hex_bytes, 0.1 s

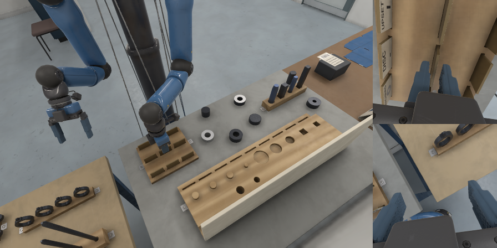R -474 555 404, 7 87 -49, -99 0 -15, 94. L -172 702 424, 0 100 0, -48 0 88, 18. Base. Camera 760, -9 79 61, 99 11 0

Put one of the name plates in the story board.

800800800800800800000800802827800800800E7D800800800
